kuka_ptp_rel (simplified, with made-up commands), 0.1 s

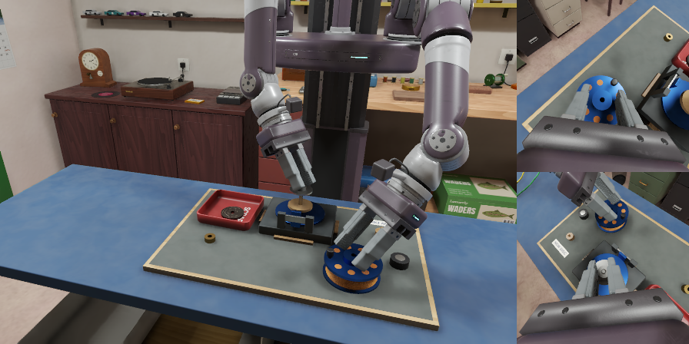R joints -11 45 42 81 123 32 17, 502 -3 113, 37 52 -77, 81 -58 -1, 20. L joints 4 75 30 37 68 37 64, 635 109 61, 36 -53 -77, -83 -56 1, 48. Torso joints 893. Base. Camera 1166 93 441, -87 -25 -42, -28 96 1

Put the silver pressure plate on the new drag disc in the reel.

R: PTP_REL {A1 0.09, A2 0.52, A3 -0.05, A4 -0.43, A5 -0.06, A6 0.04, A7 -0.03}
R: GRIP(15.6)
